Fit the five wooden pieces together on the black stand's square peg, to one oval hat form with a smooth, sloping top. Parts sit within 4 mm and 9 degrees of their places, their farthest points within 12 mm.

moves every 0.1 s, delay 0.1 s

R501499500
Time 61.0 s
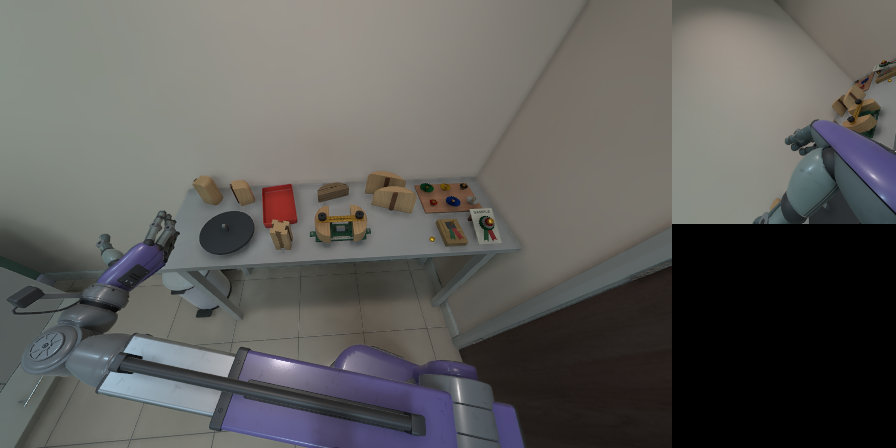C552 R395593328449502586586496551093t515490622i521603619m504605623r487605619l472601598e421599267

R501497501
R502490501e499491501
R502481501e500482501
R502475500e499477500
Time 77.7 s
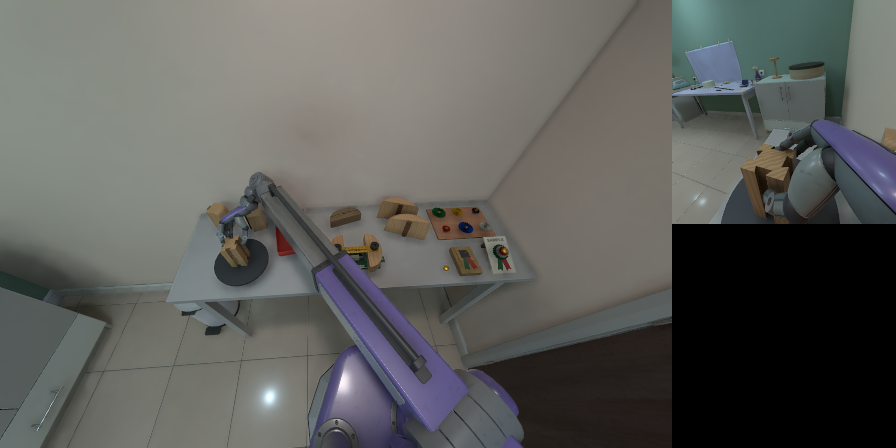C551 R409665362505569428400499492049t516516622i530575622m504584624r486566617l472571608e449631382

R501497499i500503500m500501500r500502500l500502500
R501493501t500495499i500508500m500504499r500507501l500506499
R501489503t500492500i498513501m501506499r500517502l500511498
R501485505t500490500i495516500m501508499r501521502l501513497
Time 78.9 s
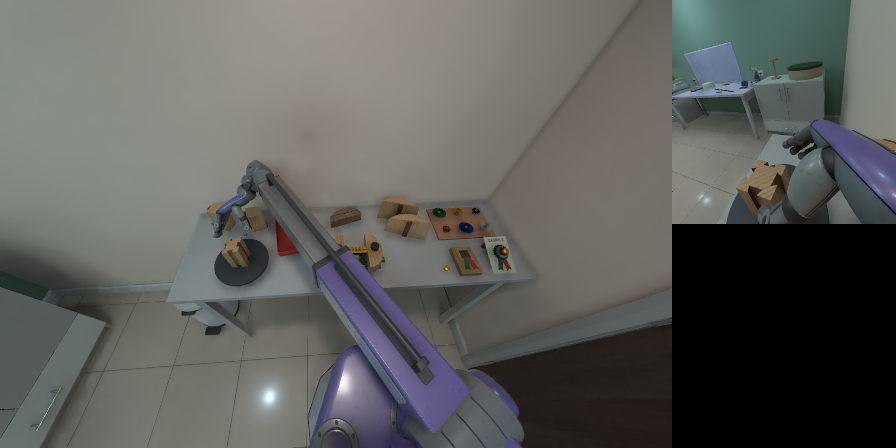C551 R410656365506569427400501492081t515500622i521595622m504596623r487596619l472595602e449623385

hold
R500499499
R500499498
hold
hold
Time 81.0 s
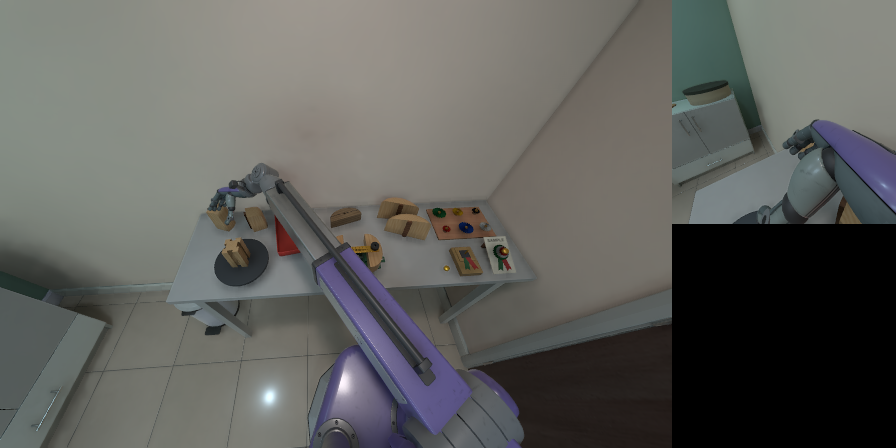C551 R398648382451570449429501570081t515500622i521595621m504596623r487596619l472595602e459615369

R492499509501519499500
R492498509502519499500
R492498509501519500500
R492499510501519500500
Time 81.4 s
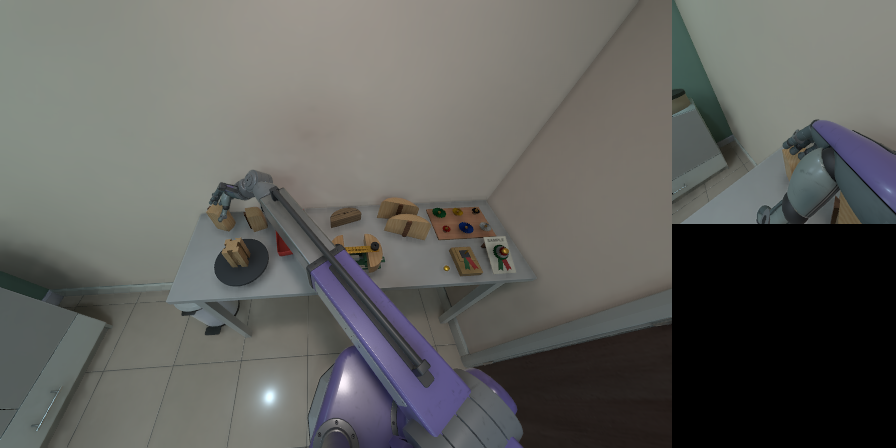C551 R393648387439572465451501587081t515500622i521595621m504596623r487596619l472595602e455615361

R492499510501519499500
R491499509501519499500
R491499509501519499500
R491499509501519499500
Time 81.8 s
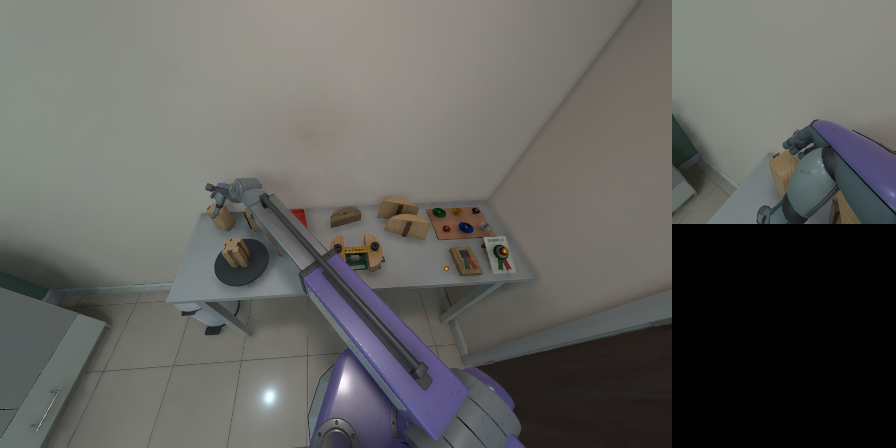C551 R389648392433572484477500597081t515500622i521595621m504596623r487596619l472595602e449615355

R491499510501519499500
R491499509500519499500
R491500509500519499500
R490502510500519499500
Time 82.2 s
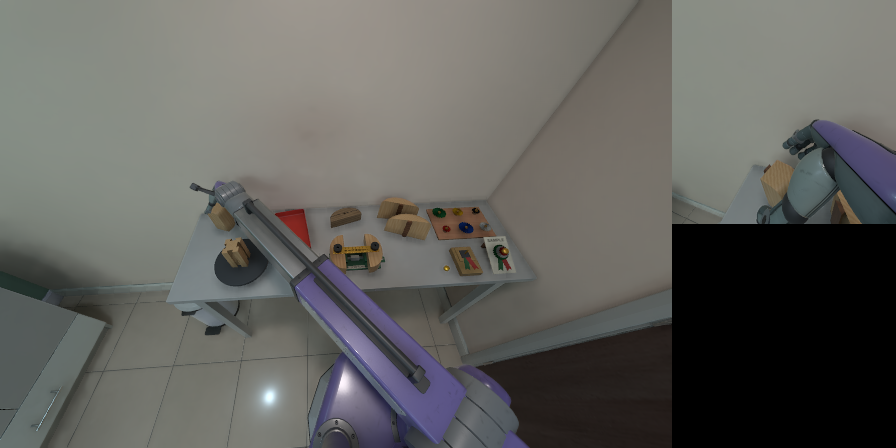C551 R385648397432573503505500600081t515500622i521595621m504596623r487596619l472595602e439614350

R490505511500519499500
R490511512501517499500
R489518513501514499500
R492521509500508499500
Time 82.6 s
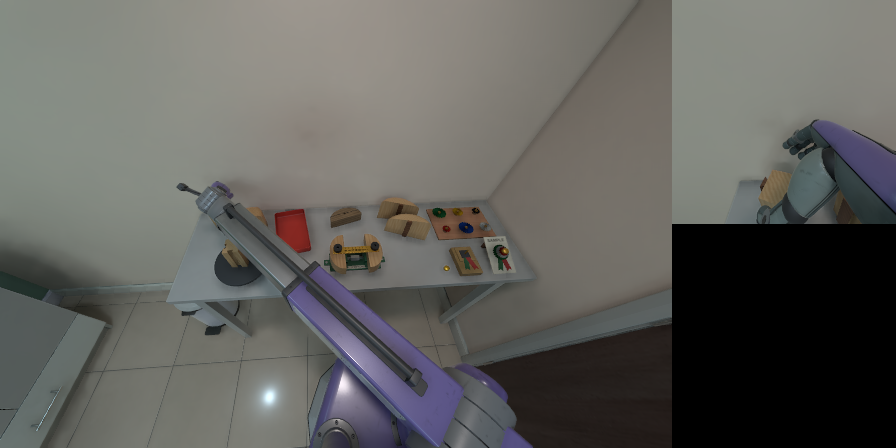C551 R381653403436574520529500596081t515500622i521595621m504596623r487596619l472595602e427618349

R497518504
R500510501
R501504500
hold
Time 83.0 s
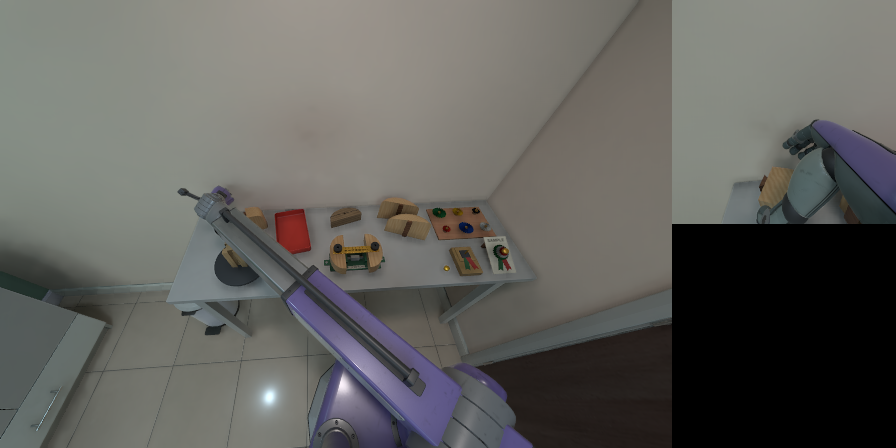C551 R380659404436574521531500595081t515500622i521595621m504596623r487596619l472595602e425623350

hold
hold
R499509501
R497520502500499500500
R495526502
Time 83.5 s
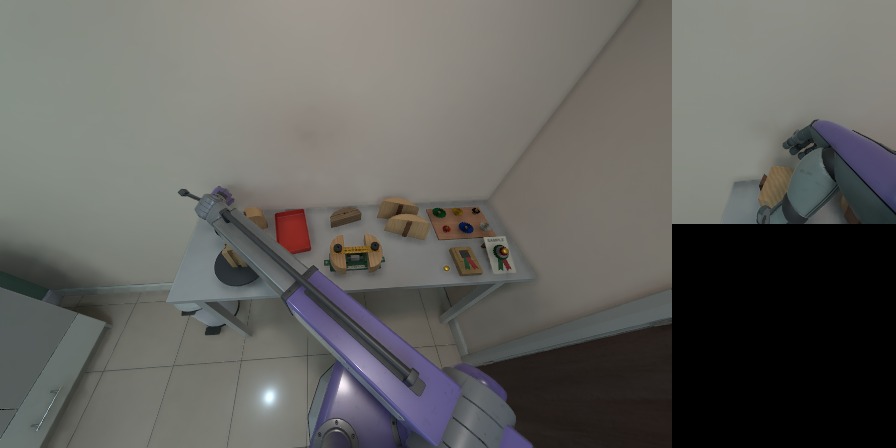C551 R379662405436574521531500595081t515500622i521595621m504596623r487596619l472595602e424627351

R496526502
R497523501
R497517501
R499509500
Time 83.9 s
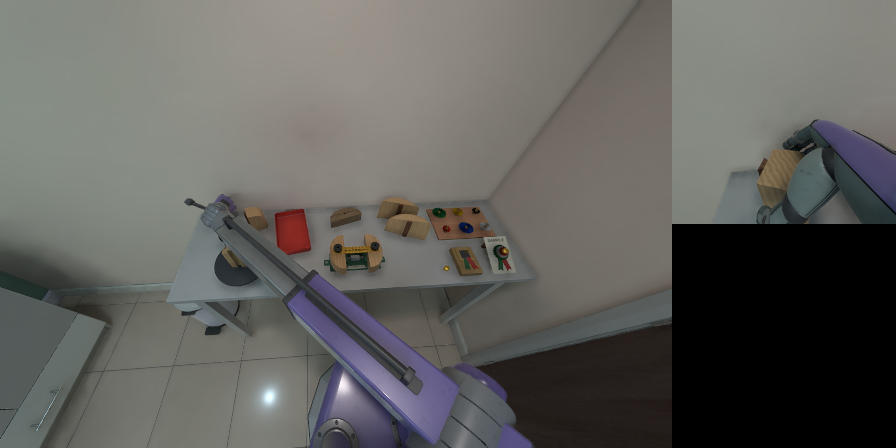C551 R377673406436574520530500595081t515500622i521595621m504596623r487596619l472595602e423636352

hold
hold
hold
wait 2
R500498500
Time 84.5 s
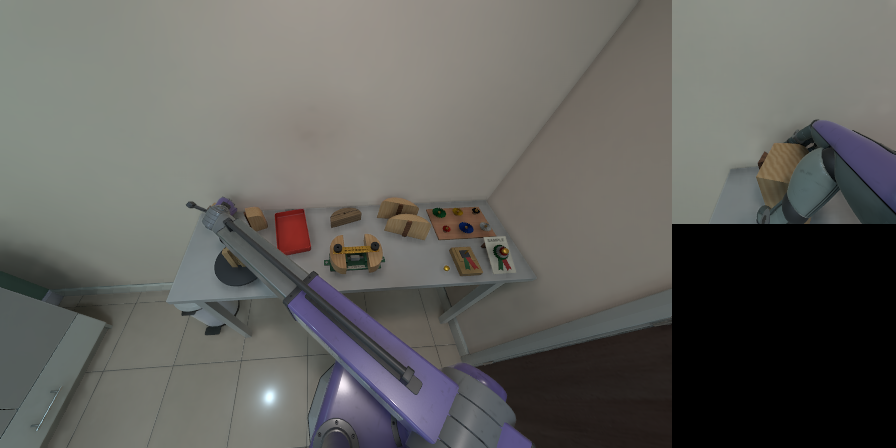C551 R377674406436574520530500595081t515500622i521595621m504596623r487596619l472595602e422636352

hold
R501498500
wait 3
Rt500503500i500487501m500496500r500495500l500497501
Rt500507500i500484501m500493500r500492500l500494502
Rt500510500i500483501m500490500r500489500l500492503
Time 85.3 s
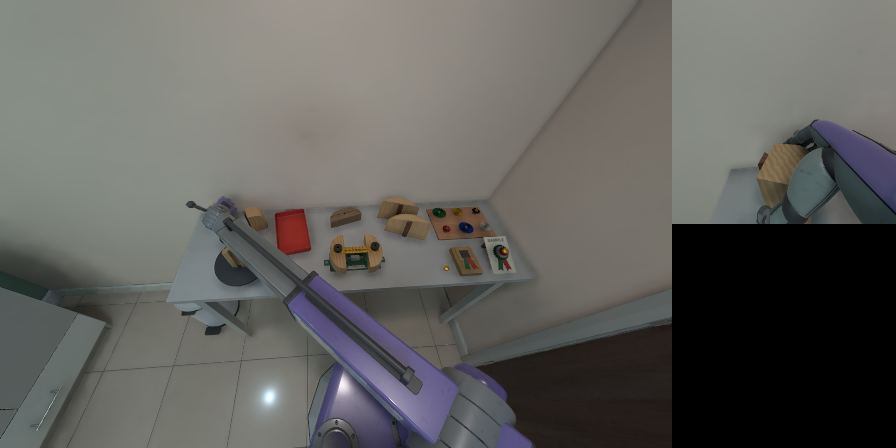C551 R377674406436574520530500595075t515501622i521589622m504594623r487593619l472593603e422636352

Rt500511500i500492500m500489500r500489500
Rt500509500i500498500m500489500r500489500l500495502
Rt500507500m500489500r500495500l500494502
Rt500501500i500495500m500501500r500495500l500492502
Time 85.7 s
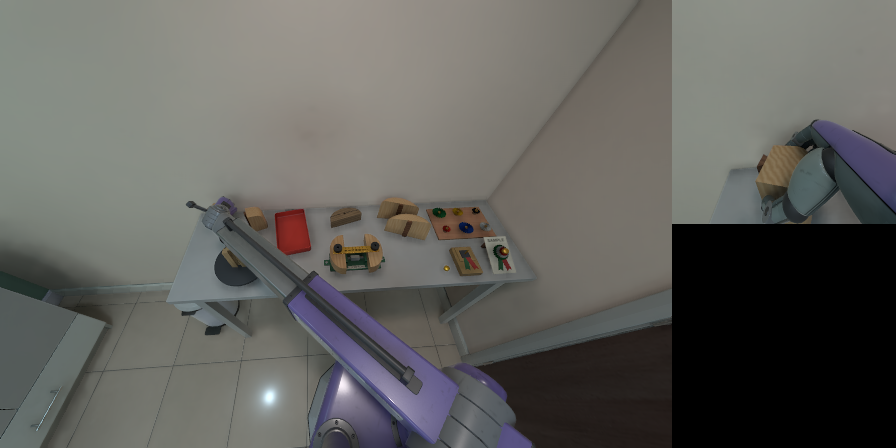C551 R377674406436574520530500595053t515512622i521579623m504581623r487580619l472585605e422636352

Rt501514498i500485499m500499499
Rt502528494i499479497m500496498r500495500
Rt502532493i499480497m500493499
R501493500t503535490i499474495m500489498r500495499l500498500
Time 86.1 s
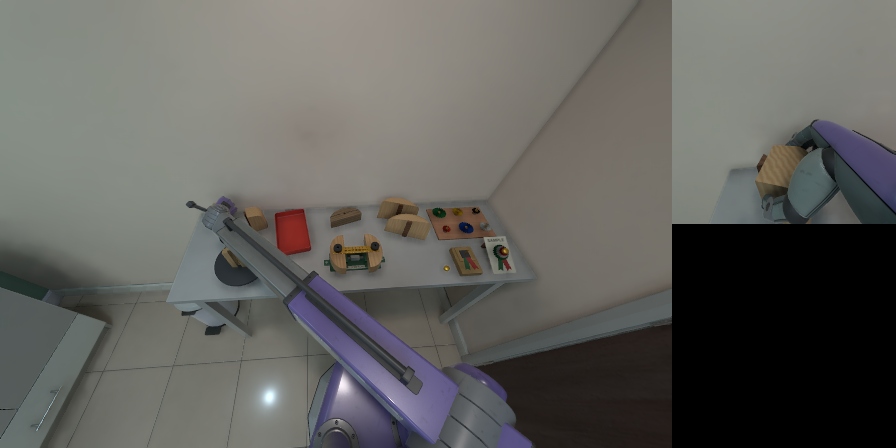C551 R377674406436574520530500595050t515513622i521577623m504579622r487578619l472578607e422636352

R501484500t502535489i500473494l501495501
R501470499500499501500i500473495r501495499l501494501
R502458498500498501500t502536489l500494501
R504450497500496500500t502536488l500498500
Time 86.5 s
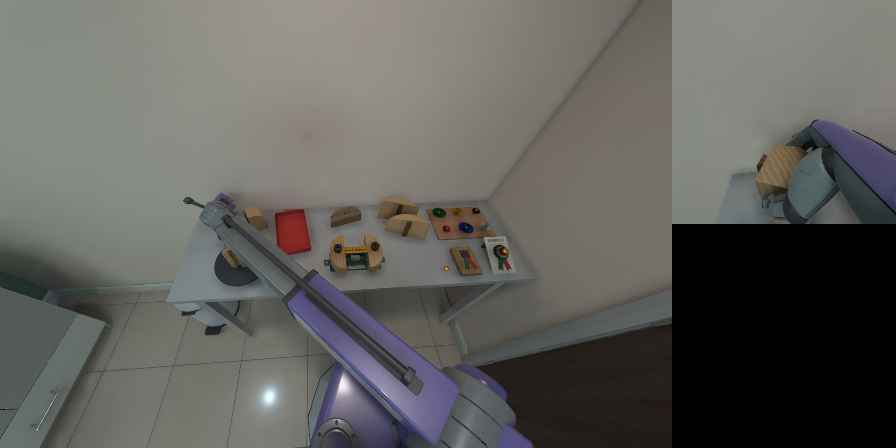C551 R377665406436574520529500596049t516513623i521576623m504577622r488577619l472575608e424626352

R506446495500494500500
R510445491500493500500t501533490i499477496m500493499l501500500
R515449487500493500500t500529492i499479496m500494499r500497500l501500500
R522457479500493500500t500525493i500481497m500495499
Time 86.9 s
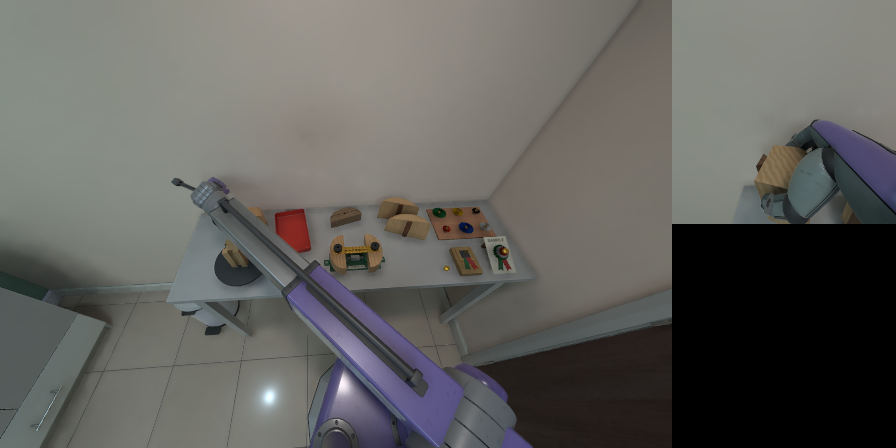C551 R380643403435574514521500598049t516513623i521577623m504577623r488577619l472575608e430607350

R529471471500493500500t499520495i500483497m500496499r500498500
R534483464500493500500t499517496i500485498m500497499
R537493462500493500500t498516496i500486498r500498500
R539498461500493501500t499521495i500482497m500495499r500497500
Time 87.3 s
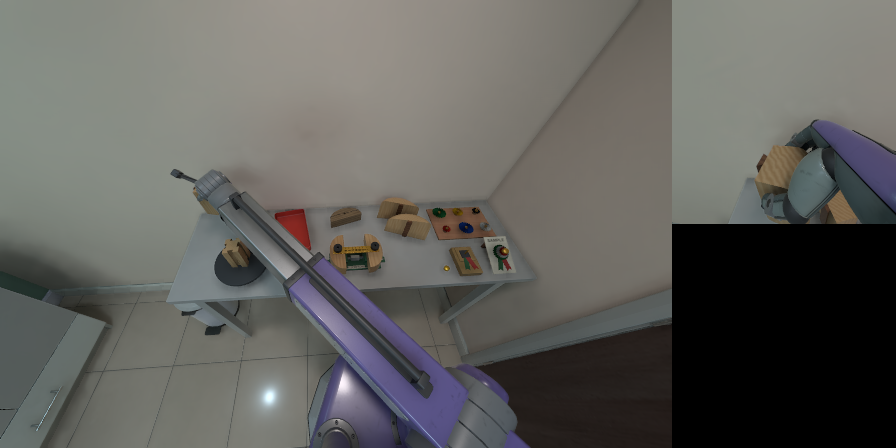C551 R392632390434574507511500599050t515512623i521577623m504578622r488578619l472576608e446600339

R539500461500493500500t501532491i500476496m501492499r500496500
R539500461500493500500t502536489i499474495m501491499r500495499l501498500
R539500461499493500500t502537488m500491498
R538500462499493500500t502536488r500495499l501499500
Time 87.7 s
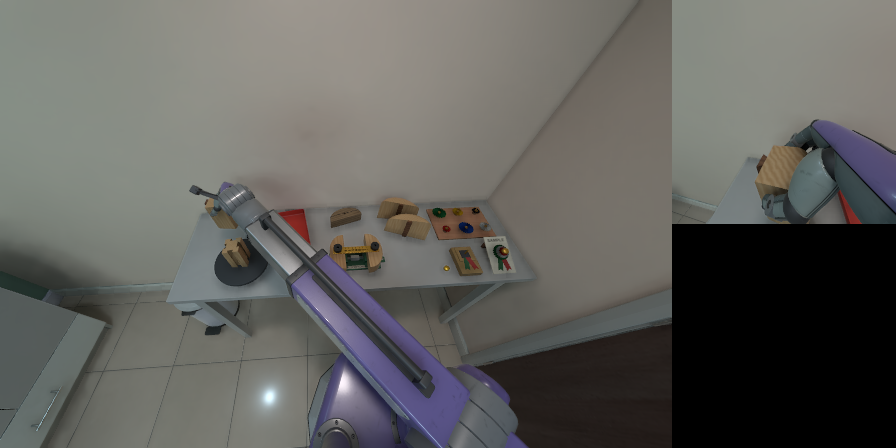C551 R408632373433574501501500600049t515513623i521576623m505577623r488577619l472576607e465601325

R535499464500495500500t501534490i500476495m500492498r500496500l501496500
R529502472500497500500t501530491i500478496m500494498
R519506482t500527493i500481497m500495499r500497500
R510507491t500522494i499483497m500496499
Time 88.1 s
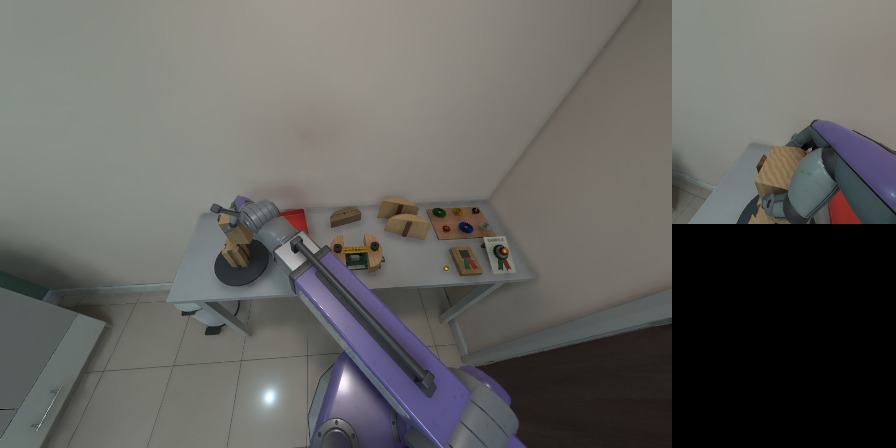C551 R421633359433574497495499600049t515512623i521576623m504577623r487577620l472575607e477603314

R504504496t499520496i499484498
R502501499t499518496i500485498m500497500
Rt499520495i500483497m500496499
Rt500523494i500482497
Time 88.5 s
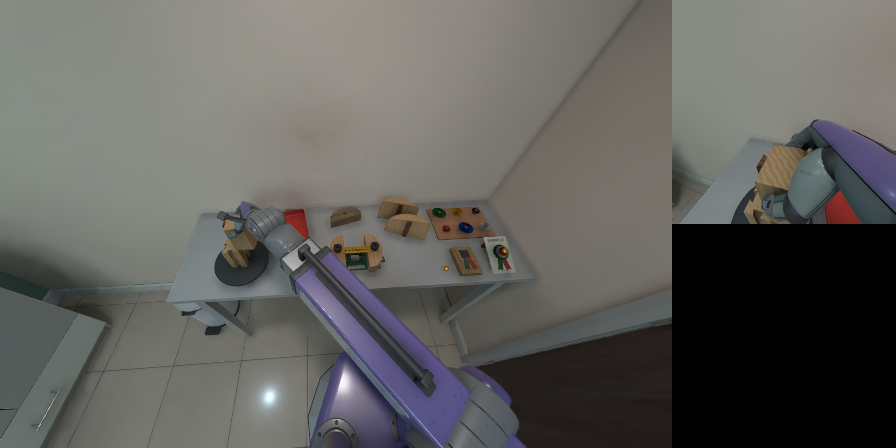C551 R423635358433574496494500600050t515512623i521576623m504577623r487577620l472574607e478604314

Rt500528492i499479496m500494498r501496499
Rt501535489i499476495m500492498r501495499
R501501500499500498500t502537488i499474495m501491498
R501504502499500497500
R501507502499500497500t501537488
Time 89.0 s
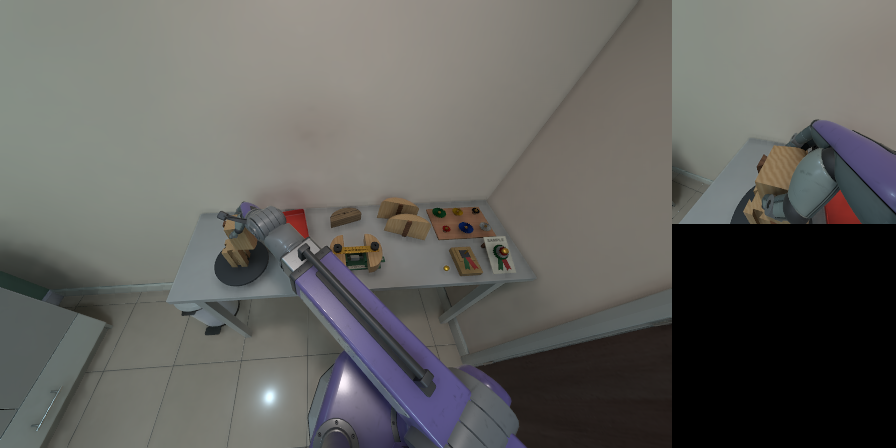C551 R423636358434575496494501600049t515513623i521576623m504577622r488577619l472574607e477604314

R501509501t501534489i500477495m500492498
R501510500500500499500t500528492i500480496m500494499r500497500
R501510500t499521495i500483498m500496500
R501513500t499518496i499485498m500497500r500498500
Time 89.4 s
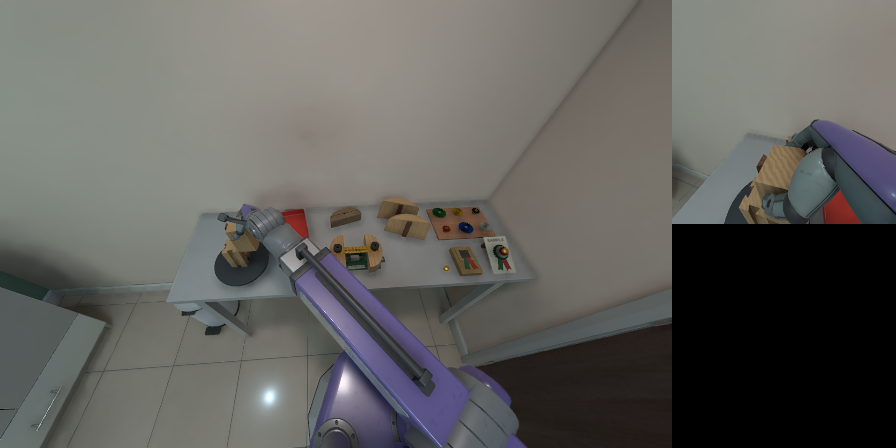C551 R423640358436576495494502600049t515513623i521576623m504577623r488577620l472574607e477606315

R500518500l502498500
R500520500t498516496i499486498
R500519500t499518496i500483498
R500517500500499500500t500527493i500479497m500493499r500496499
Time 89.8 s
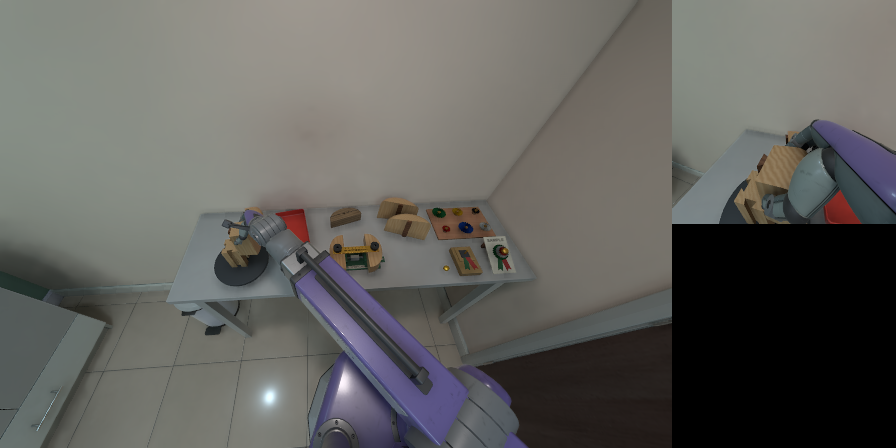C551 R423647358436576495494502600050t515512623i521577623m504578623r488578620l472574607e477613315

R500514500t501535489i499474495m500491498r500495499
R501510499
Rt500533490i499476495m500492498
Rt500530491i500478496m500493498r500496500
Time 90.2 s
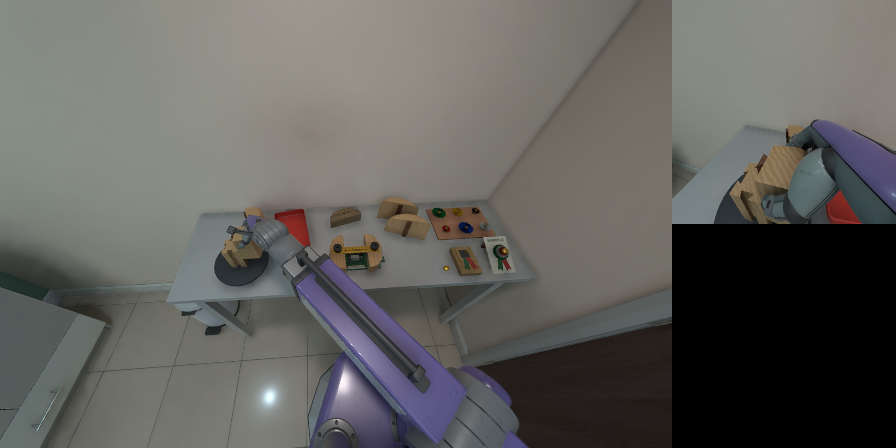C551 R423652358436576495493502600049t515513623i521576623m504577623r488577619l472574607e477616315

R500500500t499527493i500480497m500494499r500497500
Rt499523494i499483497m500496499
R500506500t498518496i499485498m500497499
R500516499t498516496i499486498r500497500
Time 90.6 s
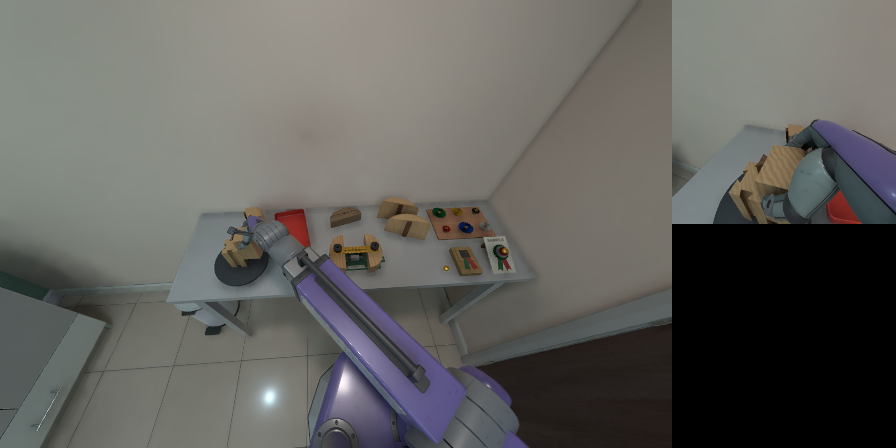C551 R423652359436576495493502600050t515513623i521577623m504578623r488578620l472574607e477617315

R500524499t498518496i499483498m500496499
R500528500t499525494i499480497m500494499r500496499l502498500
R500527500t500534489i499475495m500491498r500495499
R500521499t500535489i499474495r500495499
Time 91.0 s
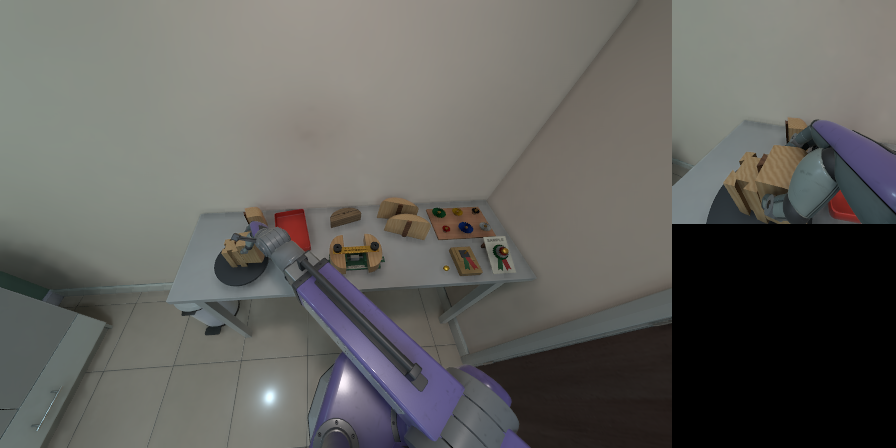C551 R423662359436576495493502600050t515512623i521577623m504577623r488577620l472574607e477625316

R501513499t500533490i499475495m500492498
R501507500t500532490i500476495
R501506500t499530491i499478496m500493499r500496500
Rt497527492i499480496m500494499r500497500
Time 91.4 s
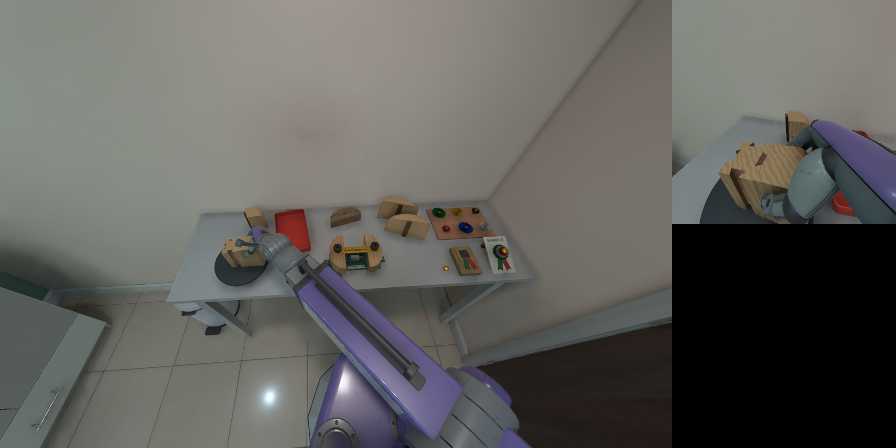C551 R423666359436576495493501600049t517513623i522577623m505577623r487577620l473574607e477627316

Rt496525493i499481497m500495499
Rt498513498i499490499m500497500r500498500l501499500
R500504500t500499500i500499500m500499500r500499500l499500500
R500502500i499500500m500501500r500501500l500501500
R500500500i500501500
R501497500t499500500m500501500r500501500l501501500
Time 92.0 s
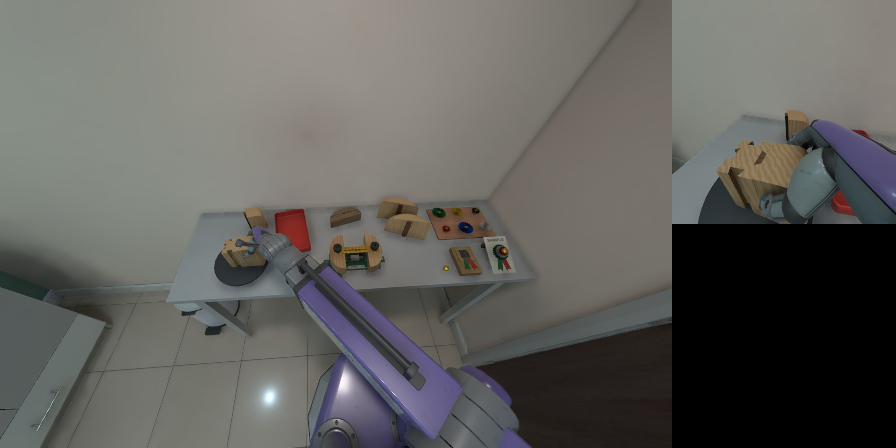C551 R422666359436577495493502600053t517510623i522578623m505578623r487578620l472574607e477627316

R501496500t500499500i500501500m500501500r500502500l501501500
R502491500t500496499i500505500m500505500r500505500l501503500
R503483500t499495499i500509500m500508500r500508500l500508499
R505472501t499494499i500511499m500511500r500510500l501513497
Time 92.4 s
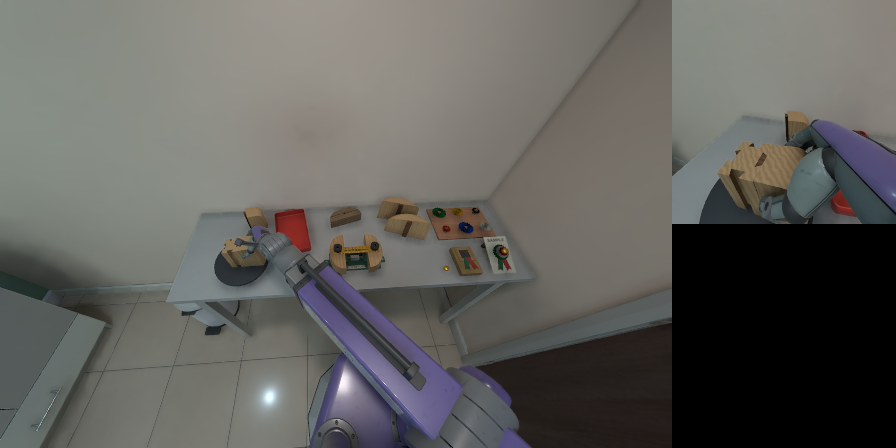C551 R423664358436577495493502600058t517508623i522581623m505581623r487582620l473577607e477624315

R507461502t499494500i499510499m500511500r500511500l500515496
R505466508500504500500t499493500i499509498m500512500r500511500l500510497
R500484518500511500500t499491500i499509498m500511500r500511500l499508497
R496500523500516500500t500490500i500509498m500511500r500508500l499508496
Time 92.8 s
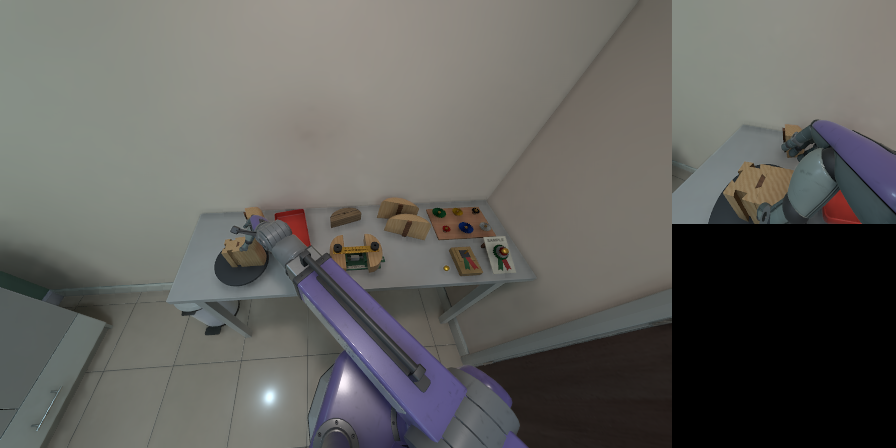C551 R425650361436577497498502600080t515500622i521594622m504595623r487595620l473592603e477614317

R496505521501518500500t500494500m500507500r500505500l499508496
R496504517501518500500i500504499m500502500r500504500
R496504516500518500500l500502499
R496504517500519500500
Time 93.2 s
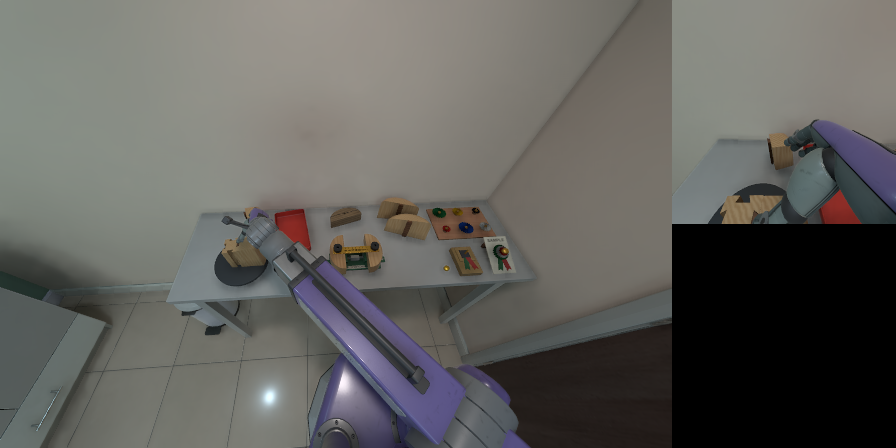C551 R423652371438577514523501597093t515492622i521601620m504603623r487603620l472600599e467616318

R496505517501519500500
R496505517501519500500
R496504517501519500500
R496504517500518500500
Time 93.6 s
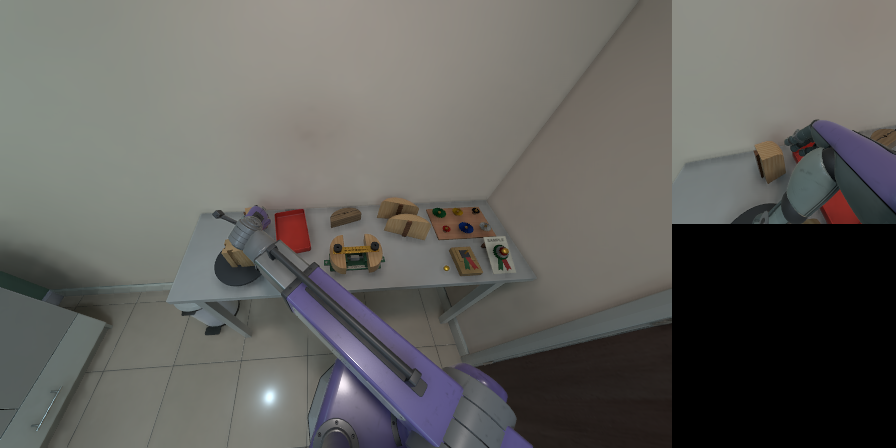C551 R421654379444577531550501587093t515492622i521602620m504603623r487604620l472600599e456618321

R495504517500518500500
R495504517500519500500
R495504517501519499500
R495504517500518499500
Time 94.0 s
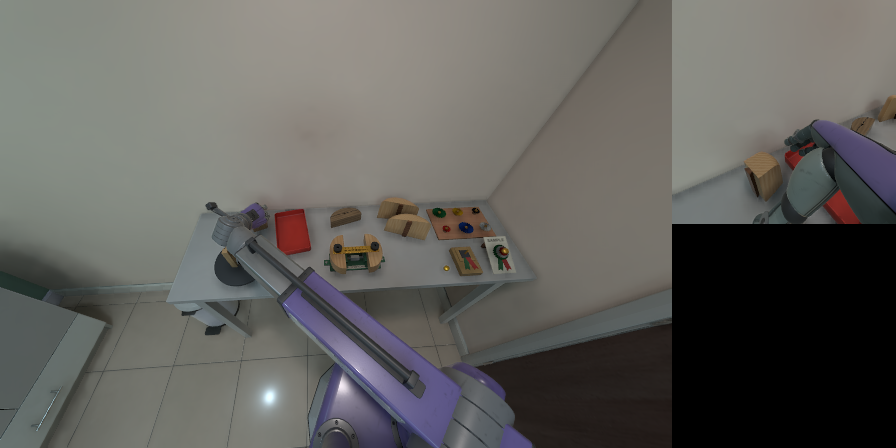C551 R420657387455577545571501570093t515492622i521602620m504603623r487604620l472600599e442620327

R495504517500518500500
R495504518500518500500
R495505520500517500500
R496507519500513500500
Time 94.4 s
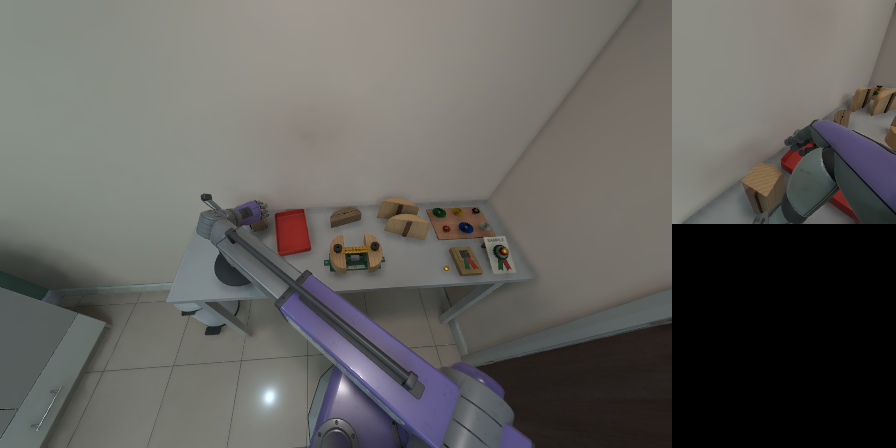C551 R418659395469577556588500548093t515492622i521602620m504603623r487604620l472600599e429622337

R498509514500507500500
R499508508500503500500
R500505503
hold
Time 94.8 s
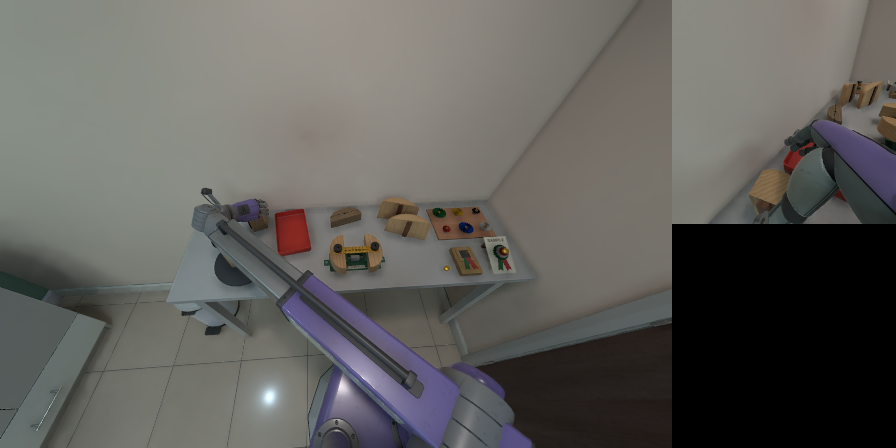C551 R417662400475577559592500539093t515492622i521602620m504603623r487604620l472600599e425625341

hold
hold
R499510503
R498522505
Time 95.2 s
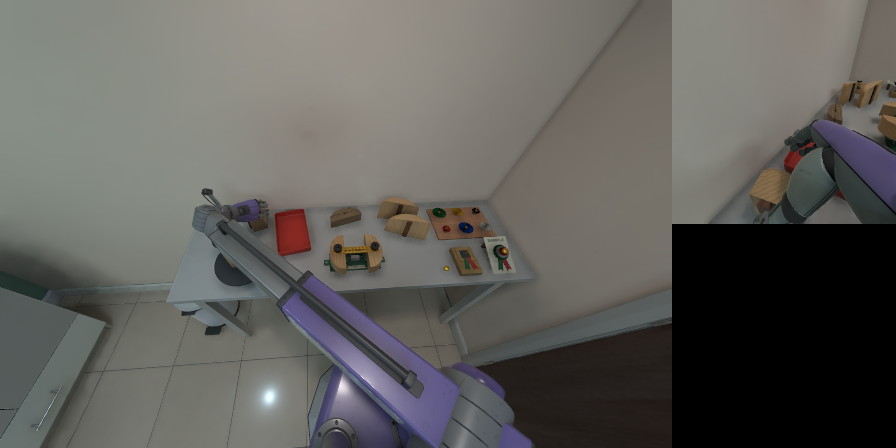C551 R417664401474577559592500539093t515492622i521602620m504603623r487604620l472600599e425626342

R498529506
R499529505
R499525504
R499519503
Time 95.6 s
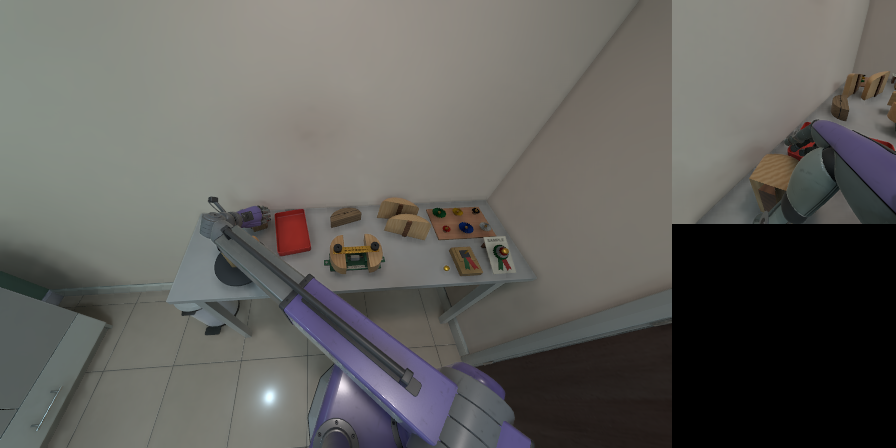C551 R415677403474577559592500539093t515492622i521602620m504603623r487604620l472600599e423637344

R500510502
R501503500
hold
hold
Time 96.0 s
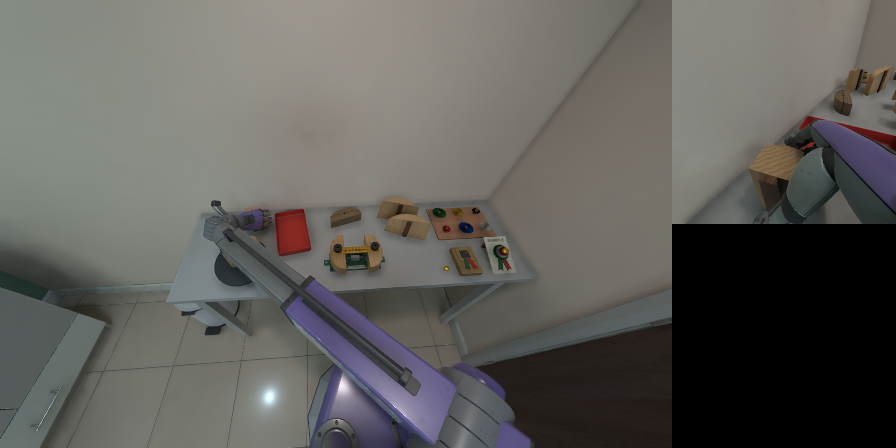C551 R415680404474577559592500539093t515492622i521602620m504603623r487604620l472600599e423640345

Rt500501500i500499501m500499500r500499500l500499501
Rt500504500i500495502m500495500r500496500l500496502
Rt500508500i500492502m500492500r500493500l500494503
Rt500510500i500490503m500490500r500490499l500492504
R501499500501500500500t500511500i500490502m500489500r500490499l500493503
Rt500511500i500491501m500489500r500490500l501493503
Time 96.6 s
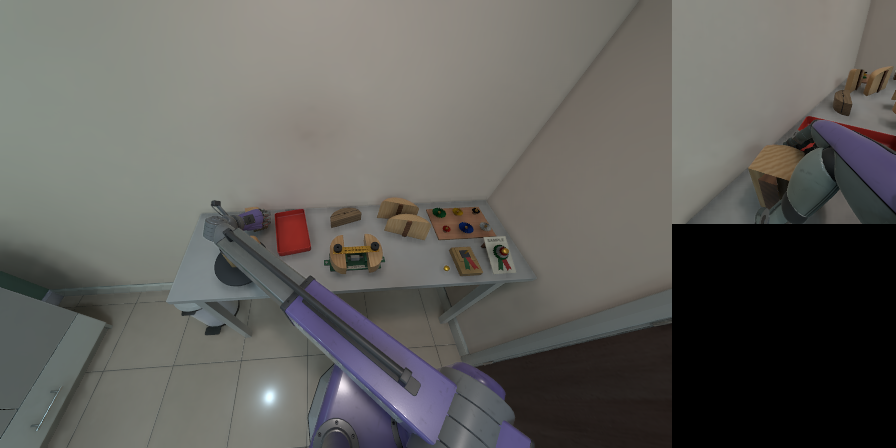C551 R415679404474577559592500539077t515501622i521593622m504594623r487595620l472593603e423640345

Rt500510500i500492501m500490500r500490500l501492503
Rt500501500i500499500m499500500r500495500l500498501
Rt500508500i500494501m500498500r500495500l500497501
Rt501521498i500488500m500495499r500498500l500498501
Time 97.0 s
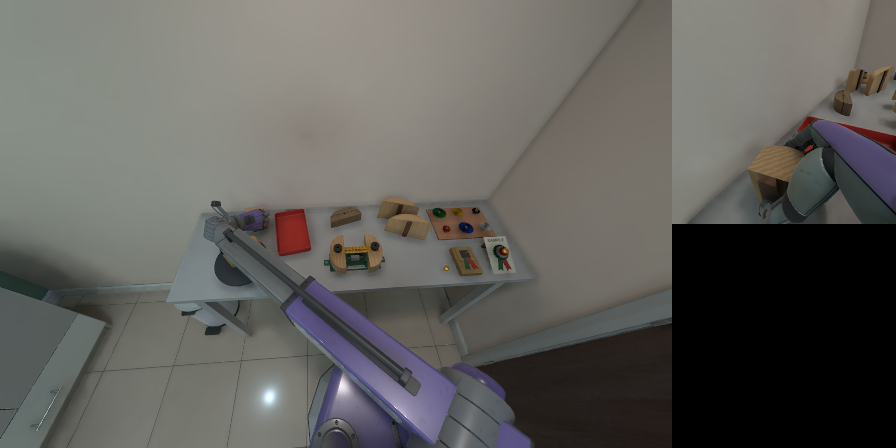C551 R415680404475576559592500539067t515505622i521587623m504587623r487585619l472586605e423640345

R500497500t501531495i499483500m500491499r500496500
R500489500
R501478499500498500500t501532494i499481499m500488499l500497501
R502471499500493500500r501496500l500496501
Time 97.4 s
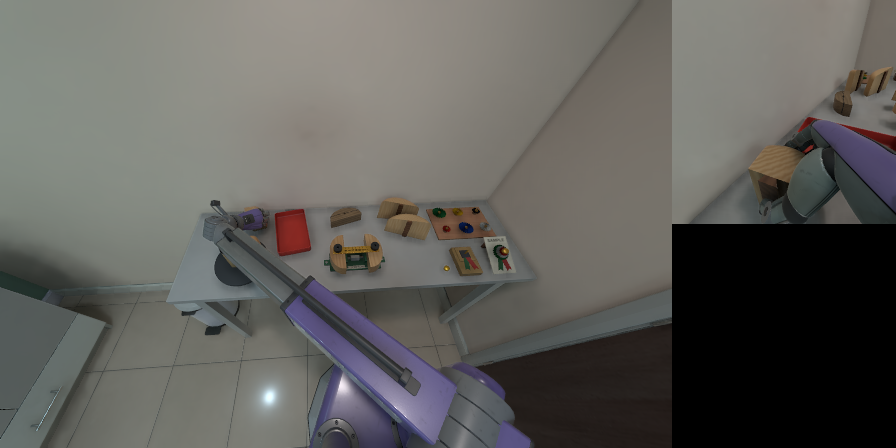C551 R415677404474576559592500540063t515508623i521585623m503587623r487585620l472584606e424636344

R502469499500487500500i500482499
R502472500500484500500
R503478500500482500500
R503481500500481500500
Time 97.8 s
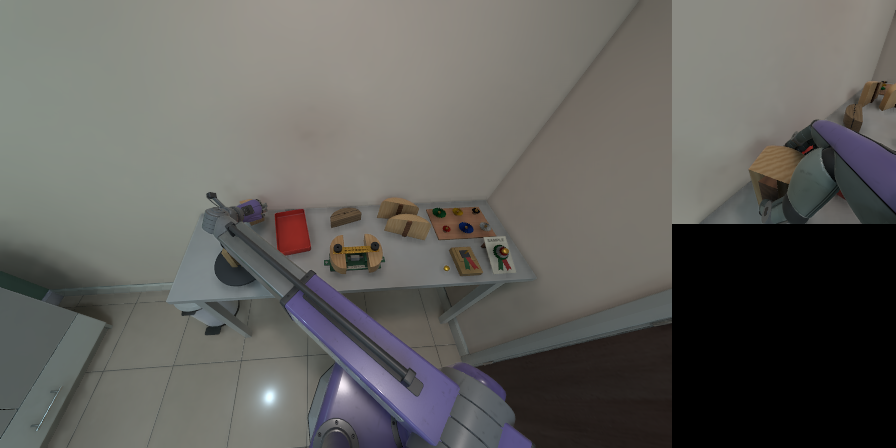C551 R415665404464577553582500557063t515507623i521585623m503586623r488584620l472580607e433626342

R502482499500481500500
R502482499501481500500
R502482499501481501500
R501483498500481501500
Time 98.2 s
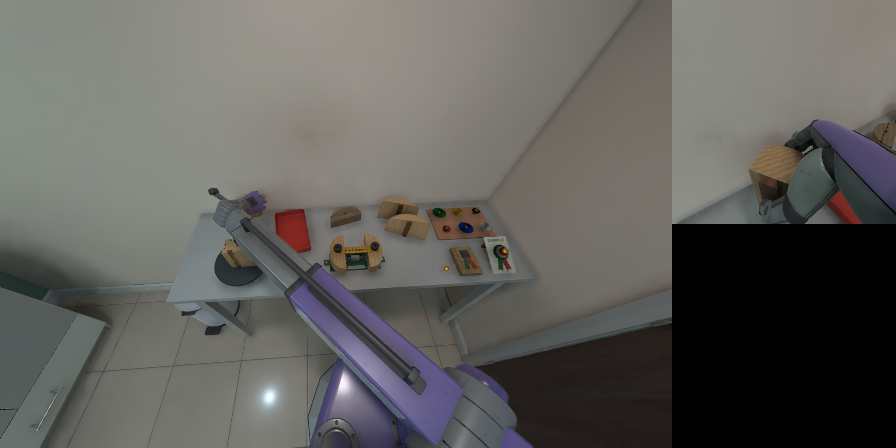C551 R415658403451577541563499578063t515507623i521585623m503586623r488584620l472580607e444620342

R501482499500481500500
R501482498500481500500
R501483498500481500500
R501483497500481501500
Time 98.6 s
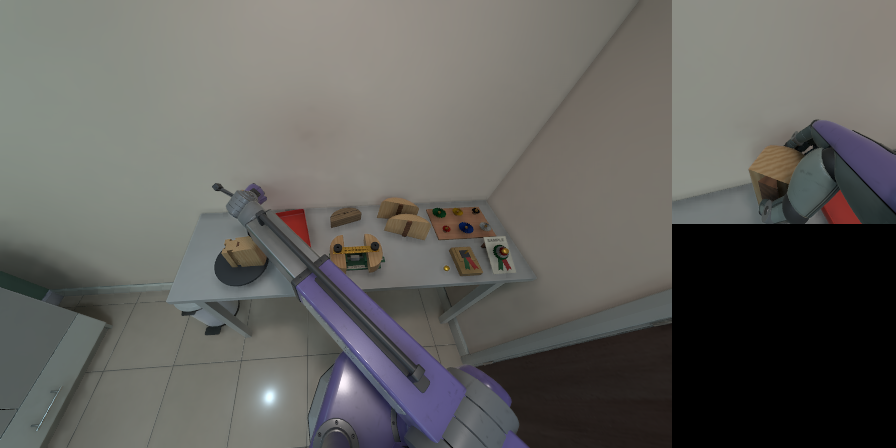C551 R415651402441577525539500592063t515507623i521585623m504586623r488584620l472580607e454614345

R501483497500482501500
R500484496500481500500
R499484495500481500500
R498485493500481500500
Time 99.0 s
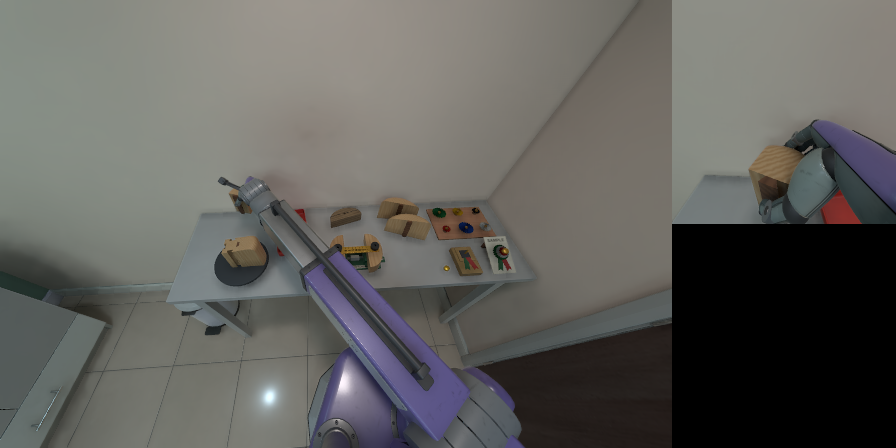C551 R414644400436577508512500599063t515507623i521585623m504586623r488584620l472580607e462609349

R498486492500481500500
R496488490500481500500t501532493i499482499m502489498r500496500
R496490489500481500500
R495493488500481501500
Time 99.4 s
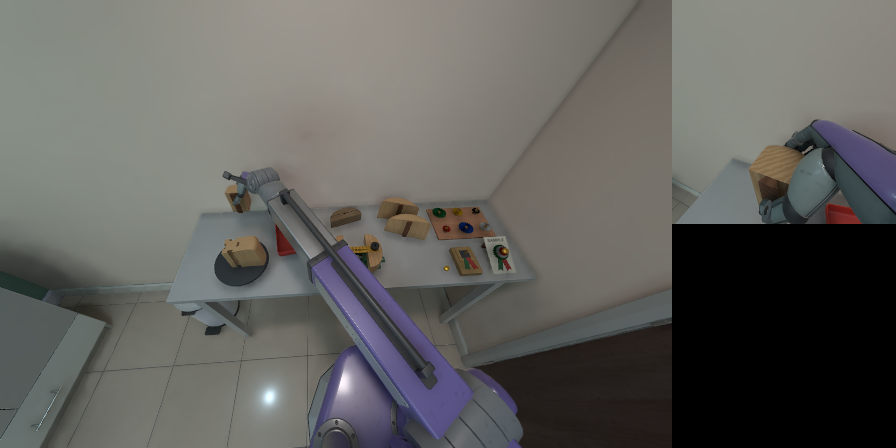C551 R412639396437577490484500599063t515507623i521585623m504586623r487584620l472580607e466605354

R495496486500481501500
R495499486500481500500
R495500486500481500500
R495500486499481500500
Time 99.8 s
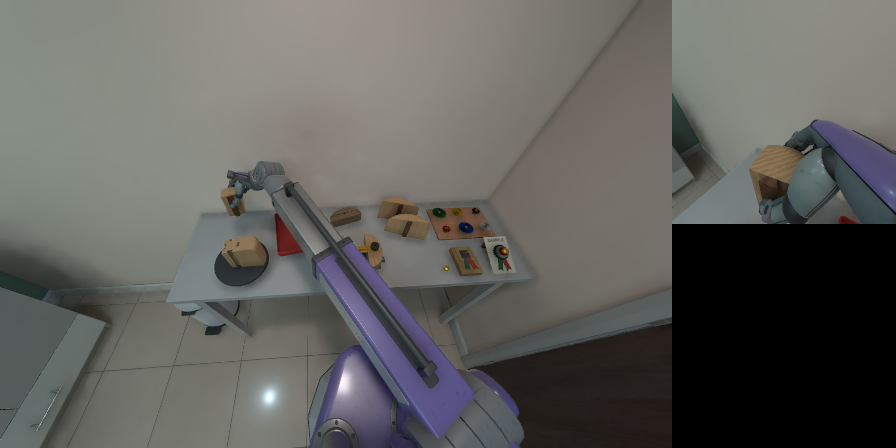C551 R410638390442577473457499590063t516507623i521585623m505586623r487584620l472580607e468604359

R494499485499480500500
R494499485500480500500
R494500485500481500500
R494500485499481499500
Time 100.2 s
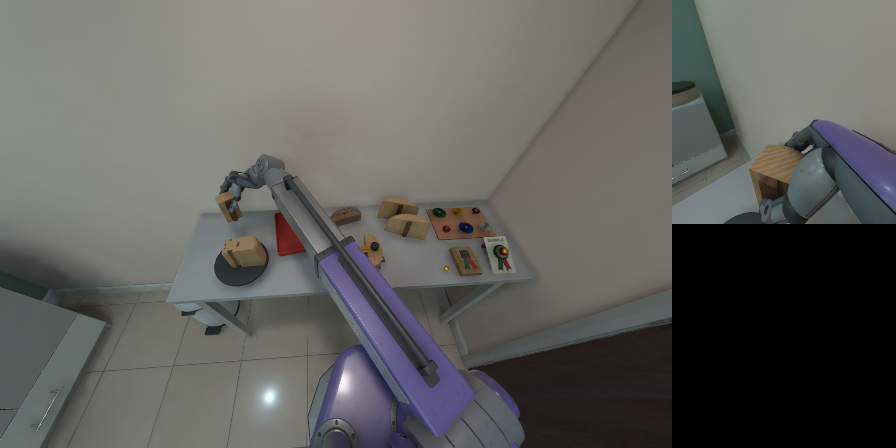C551 R407638383452577458433499574063t516508623i521585623m505586623r487584620l472580607e466604365

R494499486499481499500
R494498486500481500500
R494499485500481500500
R494499484500481500500
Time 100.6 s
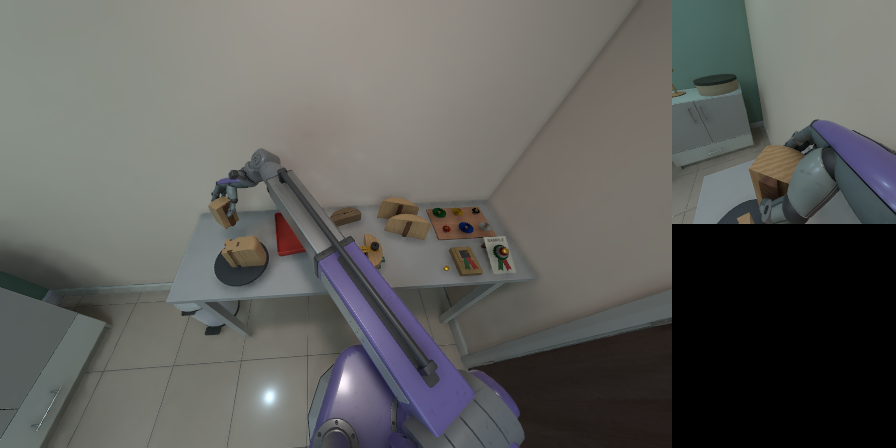C551 R405638377466577446415499553063t516508623i521585623m505586623r487584620l472580607e460604371

R493499485499481500500
R493499485499481500500
R493499485500481500500
R493498484500481500500
